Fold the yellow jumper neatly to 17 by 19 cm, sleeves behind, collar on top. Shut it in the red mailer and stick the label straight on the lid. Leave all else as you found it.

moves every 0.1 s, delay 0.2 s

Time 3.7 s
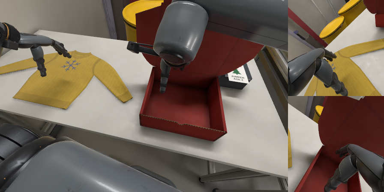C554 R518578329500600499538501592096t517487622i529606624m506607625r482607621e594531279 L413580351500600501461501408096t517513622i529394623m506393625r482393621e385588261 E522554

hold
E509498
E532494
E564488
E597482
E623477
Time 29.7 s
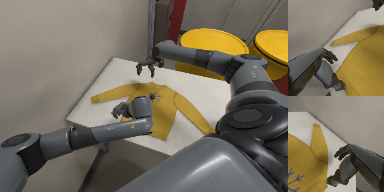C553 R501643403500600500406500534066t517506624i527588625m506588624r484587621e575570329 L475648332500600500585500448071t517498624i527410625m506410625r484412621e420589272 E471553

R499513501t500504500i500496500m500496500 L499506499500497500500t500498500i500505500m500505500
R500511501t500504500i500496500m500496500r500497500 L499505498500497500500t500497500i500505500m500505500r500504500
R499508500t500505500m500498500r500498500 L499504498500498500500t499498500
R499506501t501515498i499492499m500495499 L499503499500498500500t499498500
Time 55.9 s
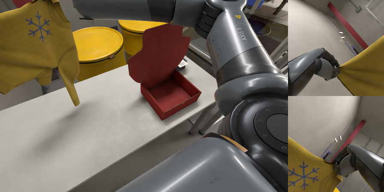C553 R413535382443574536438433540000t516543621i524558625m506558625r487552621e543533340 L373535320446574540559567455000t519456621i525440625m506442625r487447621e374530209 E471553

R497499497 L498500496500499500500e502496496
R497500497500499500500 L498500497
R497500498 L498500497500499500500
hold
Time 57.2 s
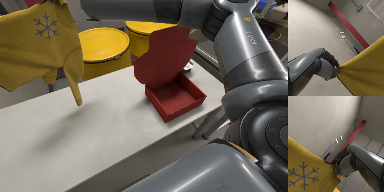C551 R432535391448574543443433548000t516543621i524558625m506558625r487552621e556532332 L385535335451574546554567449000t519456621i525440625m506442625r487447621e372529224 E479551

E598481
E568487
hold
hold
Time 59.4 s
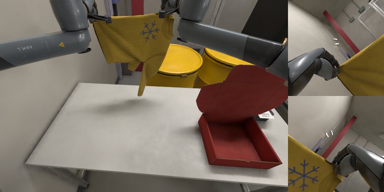C546 R522537414489571570489429570000t516543621i524558625m506558625r487552621e589539297 L448537403491571570508571430000t519456621i525440625m506442625r487447621e388537292 E507546

R510503513501507500500 L507503536502506500500
R511504513501507500500e492500504 L507505536502506500500
R510506512502507500500 L506506534502506500500e516506517
R509506510502507500500 L505506530502506499500
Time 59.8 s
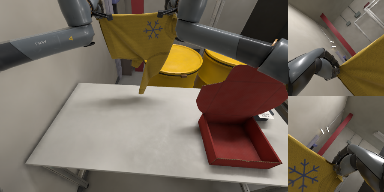C546 R527538420496570571496428570000t516543621i524558625m506558625r487552621e586540299 L451538417497570571502571430000t520456621i525440625m506442625r487447621e394540300 E507546

R506508507501507500500 L504506522502506499500
R503508504501507500500 L502509514501506500500
R501511500500505500500 L500511506
R500514496499503500500 L499514499500502500500
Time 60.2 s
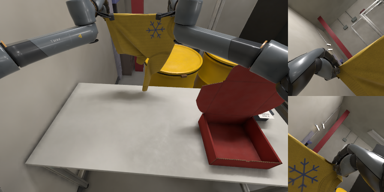C546 R530541424504568573503427568000t516544621i524558625m506558625r487552621e582542301 L453541429504569572496573431000t520456621i525440625m506442625r487447621e398543305 E507546

R500518492 L499518494499501500500
R500521489498501500500 L499521491498501500500
R500522488 L499522490498501500500
R499523487498500500500 L498522489498501500500
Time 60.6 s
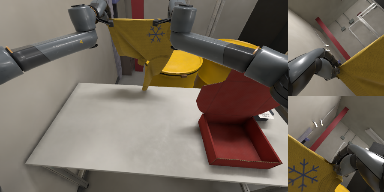C546 R530548422507569572506428569000t516543621i524558625m506558625r487552621e584545301 L453548428506570572494572431000t520456622i525440625m506442625r487447621e397546303 E507546

R499523485497500500500e511506495 L497522487497500500500
R499522483496500500500e512503495 L498522485496500500500
R498522480496500500500e511505495 L498522481496500500500
R499522477496501501500e512505494 L498522477496500501500
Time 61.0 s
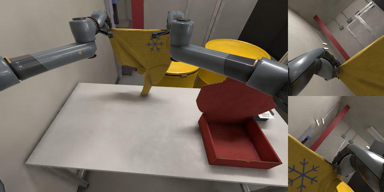C546 R530558416507572569506430571000t516543621i524558625m506558625r487552621e588549299 L453558423507572569493569428000t520456622i525440625m506442625r487447621e393549300 E507546

R498522475496501501500e512506493 L497522475496500501500e486498485
R498523474495500500500 L497523474496500500500e486496484
R497523473495500500500 L497523472496500500500
R498524473496500500500 L498523471496500501500
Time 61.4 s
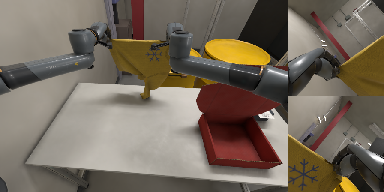C546 R529568406506576565508435575000t516543621i524558625m506558625r487552621e593551296 L452568414506576565492565424000t520456622i525440625m506442625r487447621e387548294 E507546

R498523473496500500500 L498523472496500501500
R499523473496500500500 L497523473495500500500
R498524474495500500500 L497523474495500500500
R498524475495500500500e507504494 L497523474496500501500
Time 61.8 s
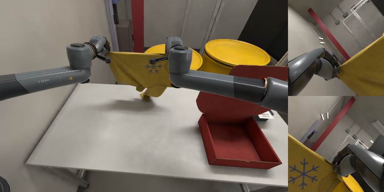C546 R528578394506579560508439579000t516543621i524558625m506558625r487552621e598555292 L450579401506580560492561421000t520456622i525440625m506442625r487447621e382548287 E507546

R498523476495500501500 L497524475495500501500
R498523477495500501500 L497524476495500500500
R498524477495500500500 L498523477495500500500
R498524477495500500500 L498523477495500500500t501476488r500501500
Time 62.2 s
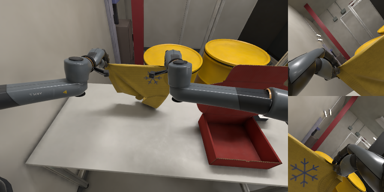C546 R527589383505583555508445583000t516543621i524558625m506558625r487552621e601558289 L449589390505584555492555417000t520456622i525440625m506443625r487447621e379548282 E507546

R498524477495500500500e504507495 L498524477495500501500
R498524477495500500500e504506495 L498523477495500501500
R498523477496500500500e504506495 L497523477495500500500
R499522478496501501500 L497523477496500500500
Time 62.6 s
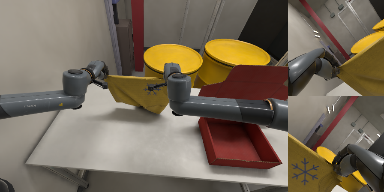C546 R526599373505587549508451587000t516543621i524558625m506558625r487552621e603562287 L448599380505587549492549413000t520456622i525440625m506443625r487448621e377548277 E507546

R499522478495500501500 L498522478496500501500
R498521479495500500500 L498521479495500501500e497496494
R499521480496500500500 L498520479495500500500
R498521480496500500500 L498519480496500500500
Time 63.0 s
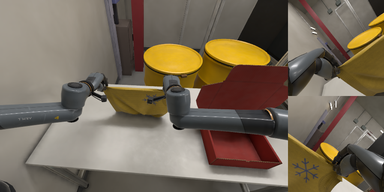C546 R525609363504590543509457590000t516543621i524558625m506558625r487552621e604565284 L447609370504590543491544410000t520456622i525440625m506443625r487448621e376547274 E507546

R499520480496500500500 L498520480496500500500
R498519480496500500500 L498519481496500501500
R498518481496500500500e501505497 L498518481496500501500
R499518482496500500500e501505497 L498518481496500500500
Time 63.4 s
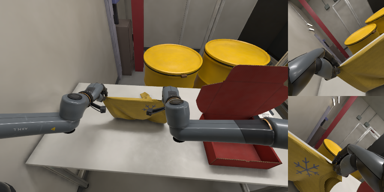C546 R524618354504592538509462592000t516543621i524558625m506558625r487552621e605570282 L446618361504592538491538408000t520456622i525440625m506443625r487448621e375548272 E507546

R499517483497500500500e501506497 L498517482497500500500
R499518482497500500500 L498517482497500500500
R498516483497500501500 L498516483497500500500
R498516484496500501500 L498515484497500501500
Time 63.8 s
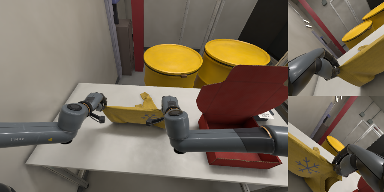C546 R523625346504594534509466594000t516543621i524558625m506558625r487552621e605572281 L446625353503594533491533406000t520456622i525440625m506443625r487448621e374548270 E507546

R499515485496500500500 L499515485497500501500
R499514485497500500500 L499514486497500500500
R499513486498500500500 L499513486497500500500
R499513486497500500500 L498513486497500500500
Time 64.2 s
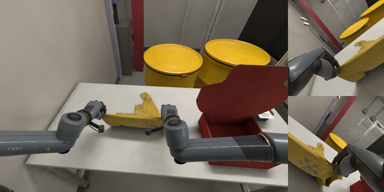C546 R522632339503596529509471595000t516543621i524558625m506558625r487552621e605576279 L445632346502596529491529405000t520456622i525440625m506443625r487448621e374550268 E507546

R499512487497500500500e500503498 L499512487497500500500
R499511489498500500500e500502499 L499511489497500500500
R500507493 L499507493
hold
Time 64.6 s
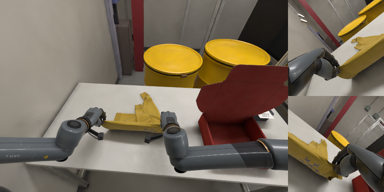C546 R522638333503597525509475596000t516543621i524558625m506558625r487552621e605578278 L445638341503597525491525404000t520456622i525440625m506443625r487448621e374551268 E507546

hold
hold
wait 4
Le498507494
Le497513490
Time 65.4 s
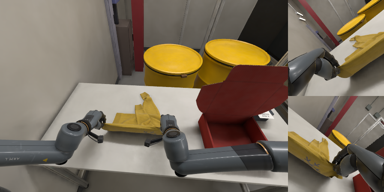C546 R522639332503597525509475596000t516543621i524558625m506558625r487552621e605578278 L444639339503597524491524403000t520456622i525440625m506443625r487448621e373551267 E507546

Le497515487
Le497516486
Le498517486
Le499518486
